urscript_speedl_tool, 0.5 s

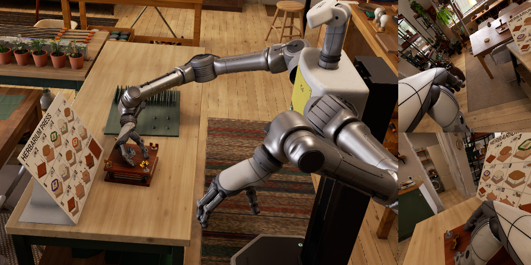R -164 1029 1349, 60 62 -50, -65 2 -76, 31, tips 13 17 133, 16 83 135, 7 47 80, -11 44 71. L 104 699 743, 0 100 1, 97 0 26, 104, tips 9 10 133, 25 -112 135, 6 -113 135, -11 -113 131. Base. Camera 1107, 3 55 83, 100 -6 0

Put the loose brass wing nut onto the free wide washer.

speedl(in_tool([0.017, 0.001, -0.022, 0.00, 0.00, 0.00]), a=5) # right
rq_move(167) # right
set_thumb([-0.001, 0.003, 0.001]) # right
set_index([0.000, 0.000, 0.000]) # right
set_middle([0.000, 0.000, 0.000]) # right
set_ring([0.000, 0.000, 0.000]) # right
speedl(in_tool([0.000, 0.000, 0.000, 0.00, 0.00, 0.00]), a=5) # left
rq_move(0) # left
set_thumb([0.000, 0.000, 0.000]) # left
set_index([0.000, 0.000, 0.000]) # left
set_middle([0.000, 0.000, 0.000]) # left
set_ring([0.000, 0.000, 0.000]) # left
set_base([0.000, 0.000, 0.000])
